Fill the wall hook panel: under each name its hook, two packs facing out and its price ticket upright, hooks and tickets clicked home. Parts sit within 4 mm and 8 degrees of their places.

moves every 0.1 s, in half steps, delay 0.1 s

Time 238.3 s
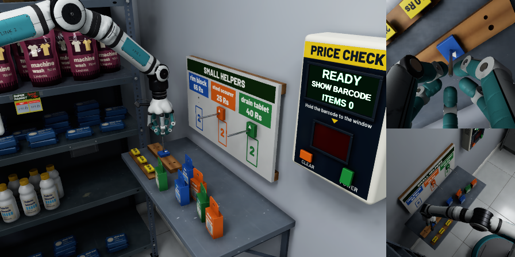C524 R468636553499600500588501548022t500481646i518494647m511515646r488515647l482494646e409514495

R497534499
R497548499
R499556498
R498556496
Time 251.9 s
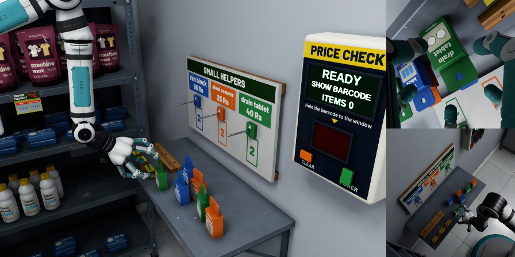C524 R459642495570567526563426523091t500447646i551484646m532543646r469544647l449483647e416498478

R535534511
R535532511
R530526509t500502500i497501500m498498500r501498500l503501500
R519518505t500501500i499500500m499499500r501499500l502501500
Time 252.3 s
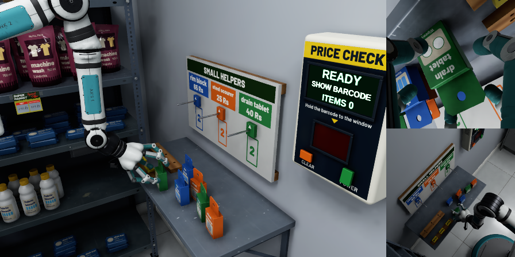C524 R466650497570567526563426523091t500447646i551484646m532543646r469544647l449483647e419505479

R510510502t500504499i494502499m496495499r504494499l507502499
R504504500t500502500i498501500m499499500r501498500l502501500
Rt500501500m499499500
Rt500504500i495502500m497495500r503496500l505502500
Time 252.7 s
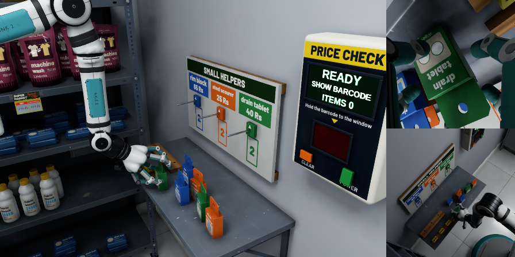C524 R469652498570567526563426523084t500450646i547485646m529541646r471540646l453485646e420509479

Rt500501500i498500500m499498500r501498500l502501500
Rt500504500i495501500m497496500r503496500l505501500
Rt500506500i494502500m496495500r504495500l506502500
Rt500510500i491503500m494493500r506492500l509503500
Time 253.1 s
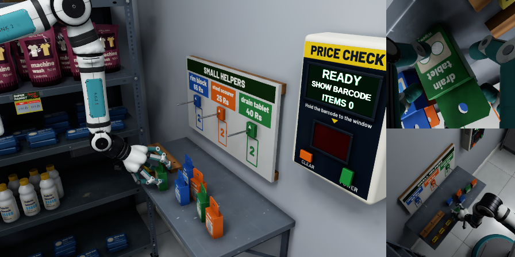C524 R469652498570567526563426523077t500453646i543486646m527537646r473537646l457486646e420509479

Rt500511500i490503500m494491500r507491500l511503500
Rt500511500i489503500m494491500r507491500l511504500
Rt500510500i491503500m494492500r506492500l505501500
Rt500504501i501500500m498497501r503496500l499500500
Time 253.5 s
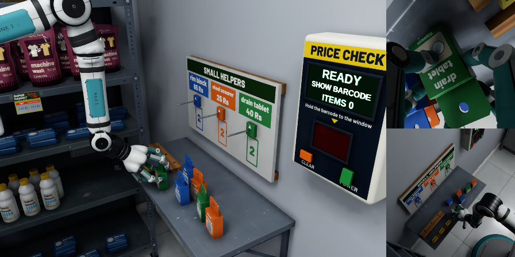C524 R469652498570567526563426523052t500466646i534489647m520528646r480527646l466489647e420509479

Rt500498500m498497500r502497500
Rt500501499i493501498m499498499r502497499l508502498
Rt500505498i487503496m495494497r504494497l514504496
Rt500509497i484505495m494491495r507491495l516505494
Rl516504494
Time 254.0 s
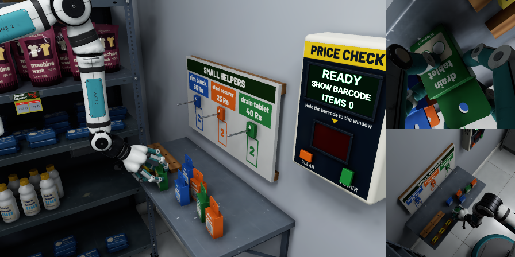C524 R469652498570567526563426523042t500469646i534490647m517523645r484523646l466490647e420508479

R499498498i484504494m496494497r504493497
Rt500504498i485504494m497495498r502494498
hold
Rm498495498
R499496498t500504499
R499486498e501488502
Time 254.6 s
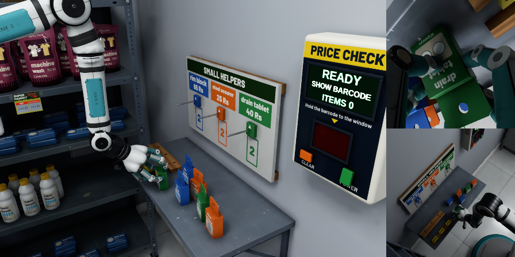C524 R469652498570567526563426523038t500471645i533490647m515522644r486521644l467490647e420508479

R499470498r501494498e501472502
R499456498e500460500
R498448496e497450499
R499446498m499495499e497448499
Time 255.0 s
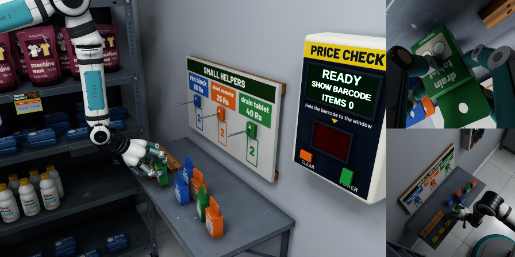C524 R469645498570567526563426523038t500471645i533490647m515522644r485521644l467490647e420503479

R499450498r501494499e498452501
R499454498e498456501
R499460498e500464500
R499464498e501466502
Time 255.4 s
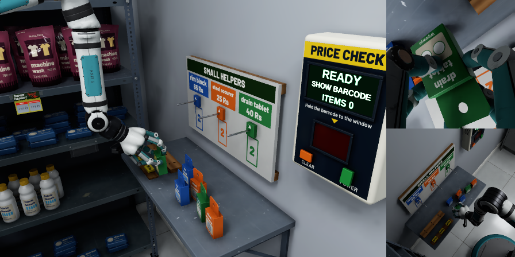C524 R469633498570567526563426523038t500471645i533490647m515521645r485521645l467490647e419490478

R499472498e503474503
R499486498
hold
Ri484503494m500495499r500495499l516504494
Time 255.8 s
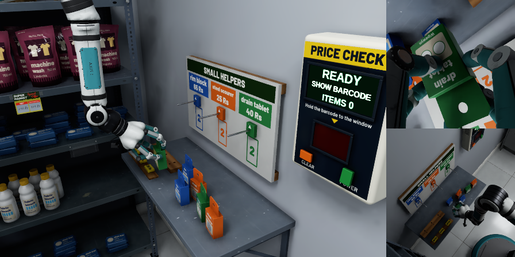C524 R469630498570567526563426523038t500471645i533490647m515521645r485521645l467490647e420486479

hold
hold
R500486496
R504474494
R516460487500498500500
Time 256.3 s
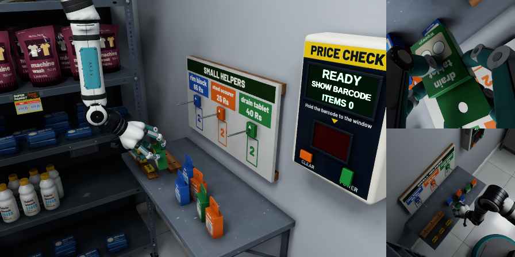C524 R469629498570567526563426523038t500471645i533489647m516521645r485521645l467490647e419485478

R531450476498496501500
R550452459499494503500
R568462446501492502500i484504493m500496499r499495499l517504493
R578474440501492502500
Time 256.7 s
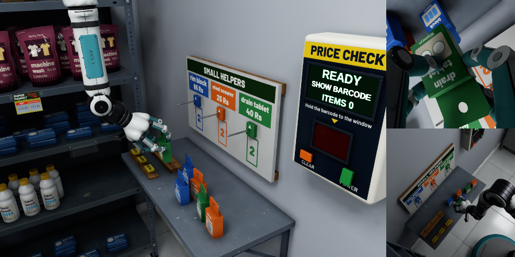C524 R475620493568568527563426525038t500471645i533489647m516521645r485521645l467490647e420476470

R579482441499494503500
R579488441499494503500
R579490441499492503500
R579492441499492503500
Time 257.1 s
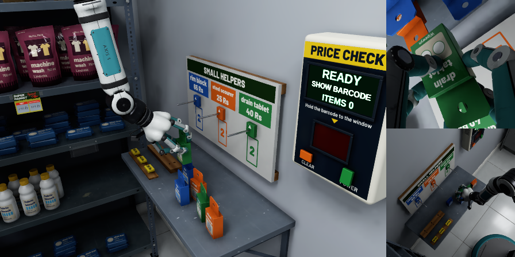C524 R493616481565569531563428529038t500471645i533489647m516521645r485521645l467490647e425474454

R578494444500494500500
R571494454500496500500
R562494467499496503500
R544494481
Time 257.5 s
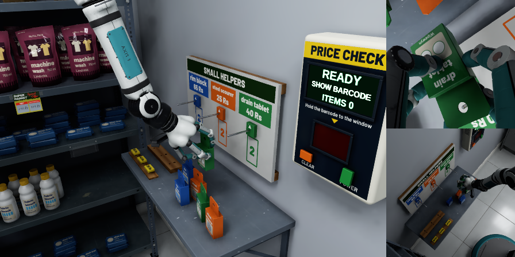C524 R512615468562570534562429533038t500471645i533489647m516521645r485521645l467490647e429479442

R525494493500498500500
R510496498i483504493m501497499
R502496499499500498500
hold
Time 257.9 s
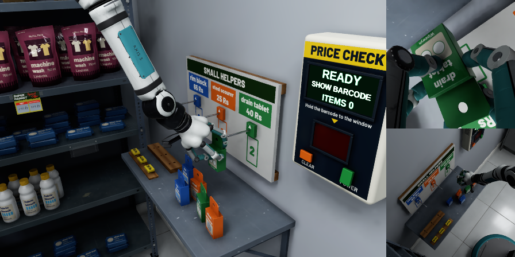C524 R518614467562571535562429534038t500471645i533489647m516521645r485521645l467490647e430481441

R496498502
R498498501
R505498507
R514496511
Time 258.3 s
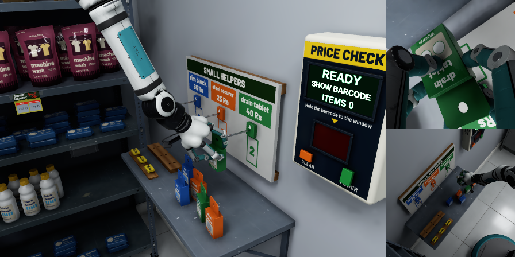C524 R518615467562571534562429534038t500471645i533489647m516521645r485521645l467490647e430481441

R522496516
R528496520
R530498519
R532498519
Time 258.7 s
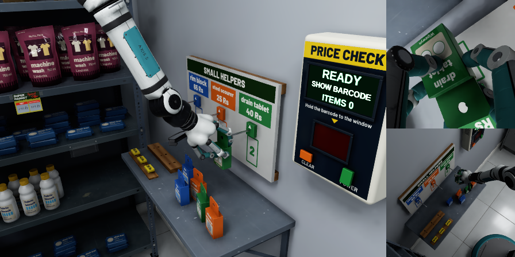C524 R523614470562571534562429534038t500471645i533489647m516521645r485521645l467490647e431483443

R537496521
R543496523
R545496524
R540498522
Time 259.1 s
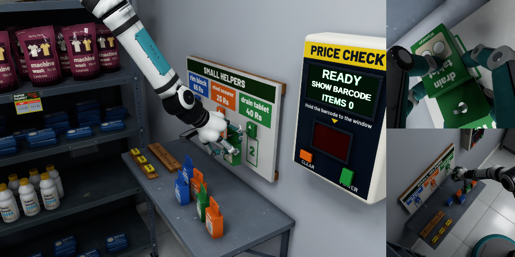C524 R532614475562571534562429534038t500471645i533489647m516521645r485521645l467490647e432488445

R529500516
R515502509
R503500503
hold
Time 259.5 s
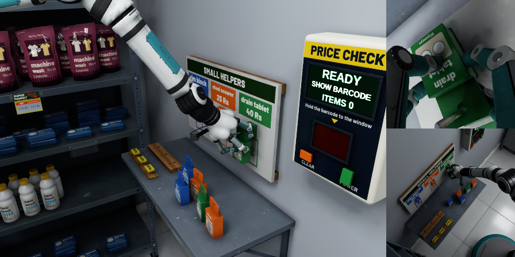C524 R539615479562571534562429534038t500471645i533490647m516521645r485521645l467490647e433494447

hold
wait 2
R496498502
hold
R496498500
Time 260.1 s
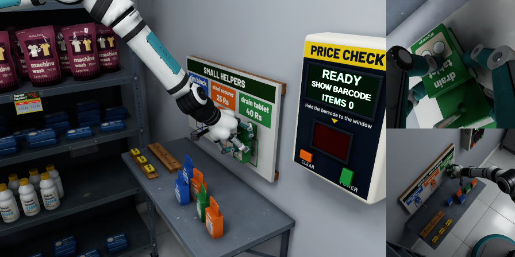C524 R539615479562571534562429534038t500471645i533490647m516521645r485521645l467490647e433494447

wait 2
Rt500503499i487503495m500497500r499497499l513503495
R495498498t500501500i496501499m500499500r500499500l505501499
Rt500499500i501500500m500501500r499500500l499500500
R495498498
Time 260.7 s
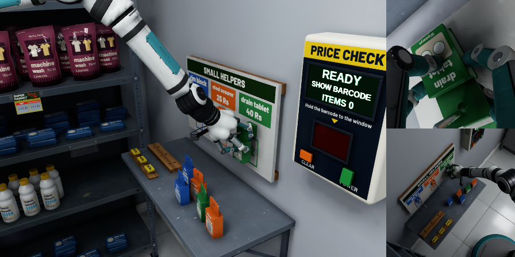C524 R539615479562571534562429534039t500471645i534490647m516522645r485522645l466490647e433494447

R495498498t500499500m501501500r499501500
R495498498t500499500i500499500m502501500r499501500l500499500
R495498498t500496500i502498499m503502500r498503500l498499499
R495496498t500492500i506497499m507508500r493509500l494497499
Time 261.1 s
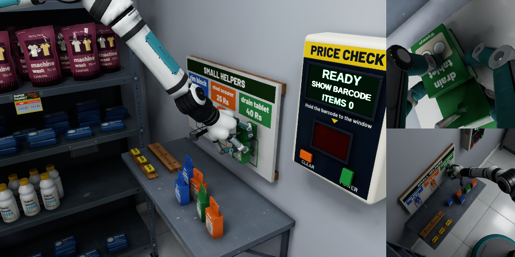C524 R538615479562571534562429534042t500469645i535489647m517523645r484523645l464489647e433494447

R492490497t500489501i509497499m508511501r489514501l491496499
R491482495t500487501i510497500m509512502r490513502l490496500
R487472495t500487501i510497500m508512501r491511501l490497500
R483462492t500488501i510497501m507511501r493509501l491497500
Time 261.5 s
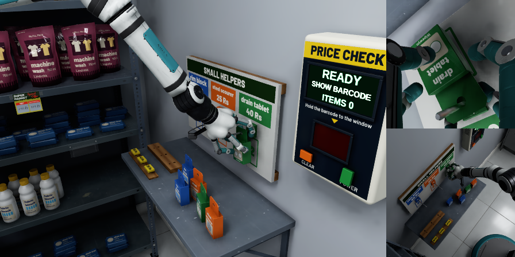C524 R537613478562571534562429534071t500456646i544486646m525534646r474536646l455485647e433491447

R467458484i507498500l494498500
R449462479500502500500i503499500m503504500r497504500l497499500
R427478477
R410498478501502497500
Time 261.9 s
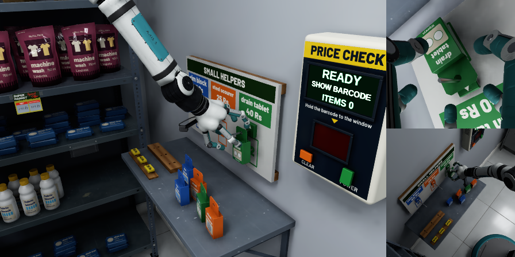C524 R529605474563570534562429533090t500447647i552483647m531543647r469543647l449483647e429480445

R404520481501504497500
R405538487501506497500
R407552492501504497500
R411558495501504497500
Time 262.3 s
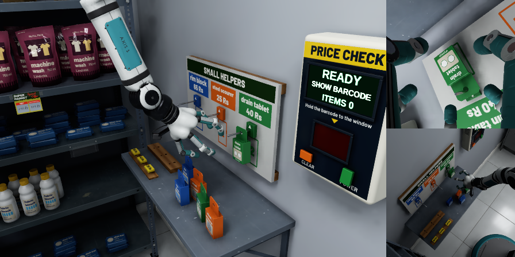C524 R508611471565569532562427531091t500447647i551483647m531543646r468544647l449483647e427474445

R413562496501504497500
R416562497501504497500
R419566498501504497500
R423568499501504497500
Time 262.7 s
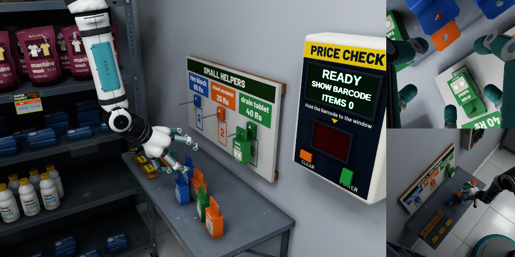C524 R490625470567567530561426528091t500447647i551483647m531543646r468544647l449483647e429481447

R434566503502504499500
R450560505502504499500
R474546505
R493528505
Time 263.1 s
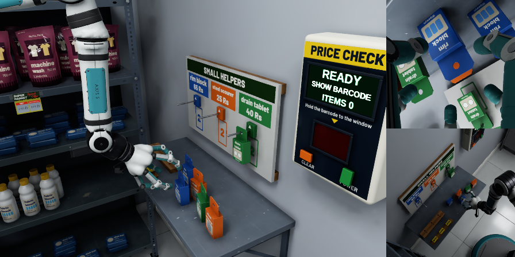C524 R477639470569567529561425526091t500447647i551483647m531543646r468544647l449483647e433494451

R501512502
hold
hold
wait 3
R502498499
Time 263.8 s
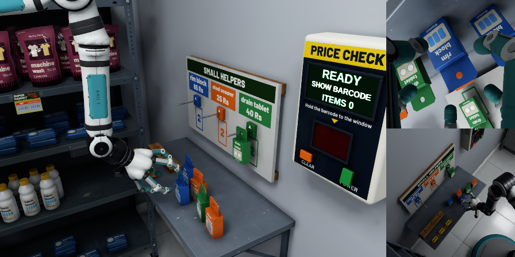C524 R477642471569566529561425526091t500447647i551483647m531543646r468544647l449483647e433498453

hold
hold
hold
R505504502501500497500
R513514505
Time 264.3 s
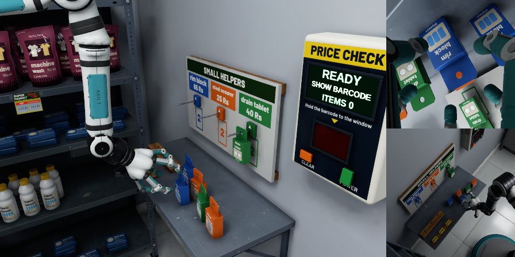C524 R477642471569566529561425526091t500447647i551483647m531543646r468544647l449483647e433498452

R524524509
R534530513
R534534513
R530528513t500502500i498500500m499499500r501499500l502500500
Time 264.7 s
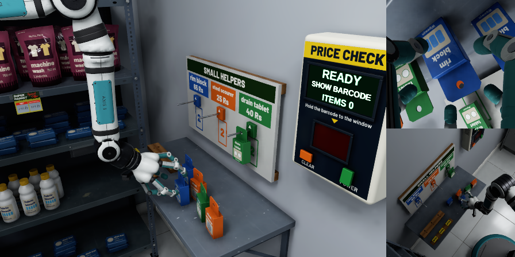C524 R484648474570566529560424525091t500447647i551483647m531543646r468544647l449483647e434506454

R521520508t500504500i495501500m497496500r503496500l505501500
R511512506t500504499
R505504502t500502500i499500500m500499500r500499500l501501500
Rt500501500i500501500m500499500r500499500l500501500
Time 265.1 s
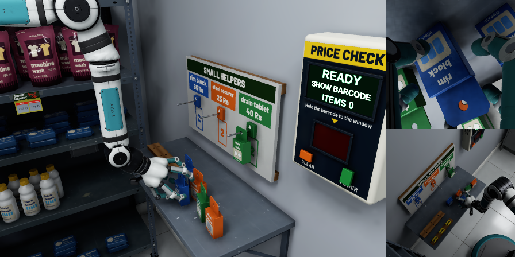C524 R488652476570565529560424525084t500450647i548484647m529540646r471541647l453484647e434510455

Ri499501500m499499500r501499500l501501500
Rt500502500
Rt500505500i495501500m497496500r503496500l505501500
Rt500508500i492502500m495494500r505494500l508502500
Rt500510500i490503500m494492500r506492500l510503500
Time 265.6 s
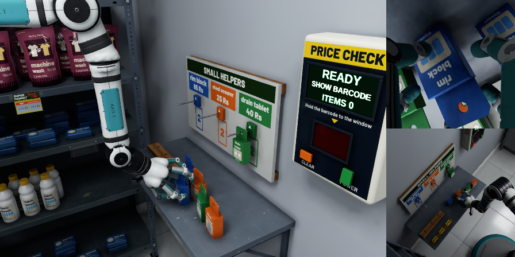C524 R489652476570566529560424525080t500452647i546485647m528539647r471539647l454485647e434510455

Rt500511500i489504500m493491500r507491500l511504500
Rt500511500i489504500m493490500r507490500l511504500
Rt500506500i490503500m494491500r506491500l510503500
Rt500506500i499500500m497496500r503496500l501500500
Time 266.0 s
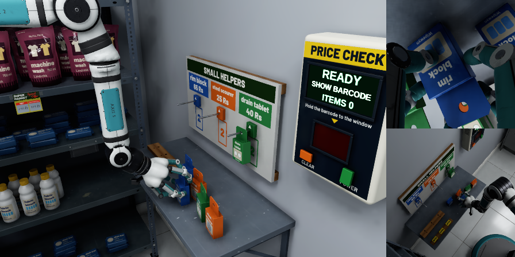C524 R488652476570566529560425525055t500465647i535489647m521529647r479530647l465489647e434510455

Rt500502499i496501498r501499499l504501498
Rt500505498i491502496m497496498r503496498l509502496
Rt500507497i486504495m494492496r506492496l514504495
Rt500508497i484504494m493490495r506491496l516504494
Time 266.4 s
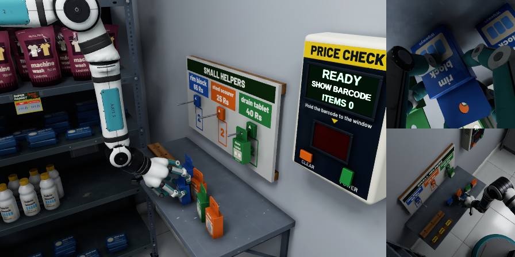C524 R489652476569566529560425526044t500470646i534490647m518525646r483524646l466490647e434510455

Rm495493496l516504494
Rt500505498m498494498r503494498l516504494
Rr502495498l515503494
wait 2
R497488499
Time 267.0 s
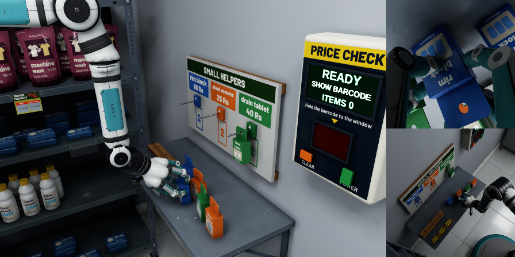C524 R489652476570566529560425525038t500472645i533490647m515522645r485522644l467490647e434510455

R496474502
R494454507
R486440519
R470440541498498501500i485503494m500495498r501494498l516503494
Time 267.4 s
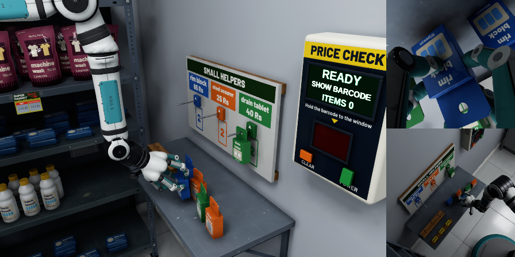C524 R488645477570566529560424525038t500472645i533490647m515522645r485522644l467490647e433504455

R455444561499496503500
R447452573
R447458580499498503500
R452460584499496503500
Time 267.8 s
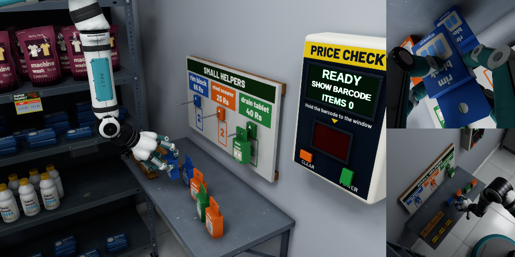C524 R476633493567567530561426528038t500472645i533490647m515522644r485522644l467490647e425489470

R457460586499496503500
R465462590499496503500t500505498m501495499r500494498
R475462592499496503500
R482462595499496503500
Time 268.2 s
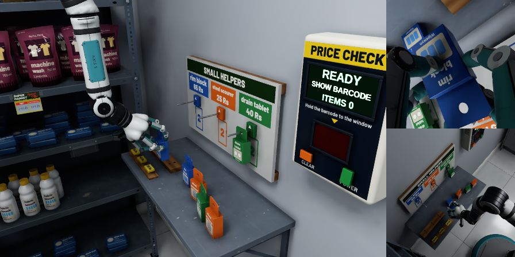C524 R469626511566569531562427530038t500472645i533490647m515522644r485522644l467490647e417483481

R490462596499496503500
R500464596501496502500
R510466594501496502500
R522474580499496503500
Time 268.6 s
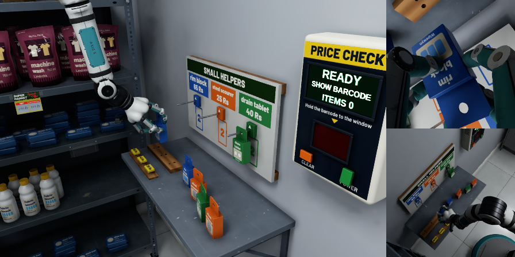C524 R468617536563570533562429532038t500472645i533490647m515522644r485522644l467490647e405477492

R532480564499496503500t500506498m502495500r499494499
R531488541
R524492520
hold
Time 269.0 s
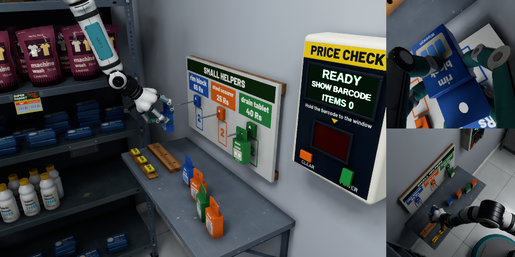C524 R474615546562571533563430534038t500472645i533490647m516522645r485522645l467490647e404478493

R504496498
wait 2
R498498496
hold
R498498496
R499498494t500506497i484503494m502496499r498495498l516502493
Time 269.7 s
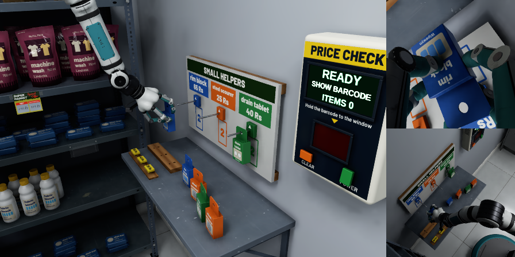C524 R475615547562571533563430534038t500472646i533490647m516522645r485522645l467490647e405478493

hold
hold
hold
R507496501
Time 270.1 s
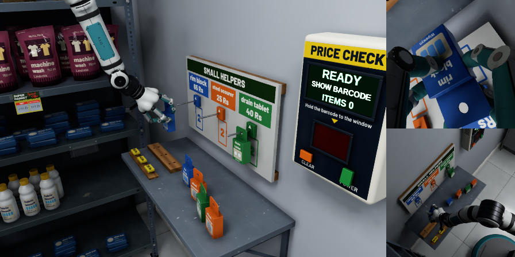C524 R475615546562571533563430534038t500473645i533490647m516522645r484522644l467490647e405478493

R518496507501498502500
R529496511
R534496513
R534498513
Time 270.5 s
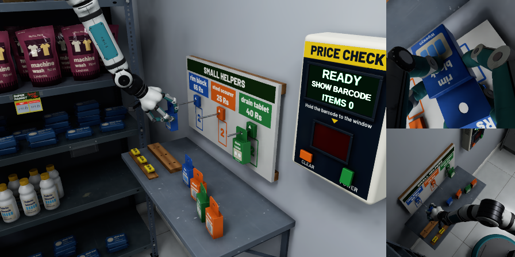C524 R479614548561572534563430534038t500473645i533490647m516522645r484522644l467490647e406480492

R535498515
R539496520
R544498520
R546496521
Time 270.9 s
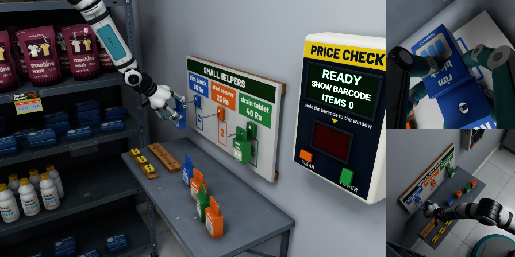C524 R487614553561572534563430534038t500473645i533490647m516522645r484522644l467490647e408484492

R544498520
R531500515
R518502505
hold
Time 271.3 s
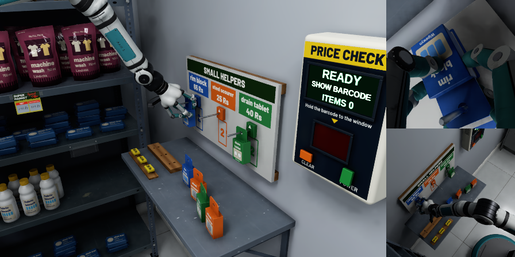C524 R496615558561572534563430534038t500473645i533490647m516522645r484522644l467490647e411490493

R501498497
hold
hold
Rt500504499i487502496m502497500r499496500l513502496
R498498495t500501500i496501499m501499500r499499500l504501499
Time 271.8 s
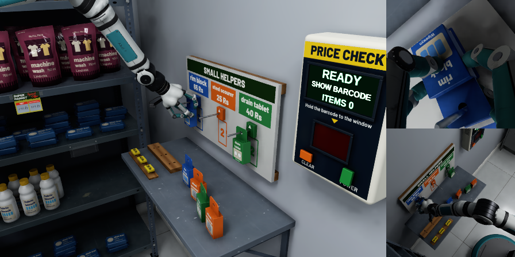C524 R497615558561572534563430534038t500472645i533490647m516522645r484522644l467490647e411491493

Rt500499500i501500500m500501500r500501500l499500500
R496498495r499501500
R496498495t500499500m501501500
Rt500499500i500499500r499501500l500499500
